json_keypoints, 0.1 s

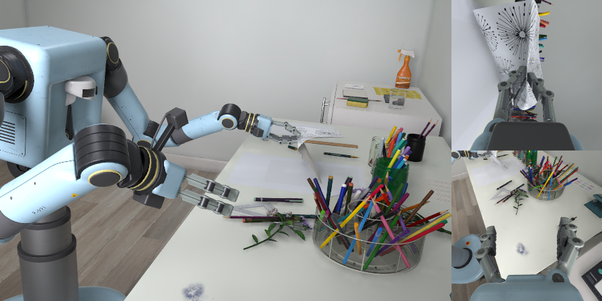R 577 -336 223, 41 77 -49, 89 -46 2, 104. L 666 406 119, 96 15 -22, 22 2 98, 2. Camera 778 -1030 549, -22 92 -33, 97 25 5
{"right": {"points": [527.9, -428.6, 282.0, 521.8, -308.0, 221.6, 631.9, -364.9, 224.0]}, "left": {"points": [550.4, 388.2, 145.1, 668.6, 405.9, 129.5, 663.7, 405.4, 107.9]}}

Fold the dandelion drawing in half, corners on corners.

{"right": {"points": [528.0, -428.6, 281.9, 521.9, -308.0, 221.4, 632.0, -365.0, 223.9]}, "left": {"points": [529.4, 385.9, 133.0, 645.1, 403.2, 104.2, 638.7, 402.3, 85.2]}}
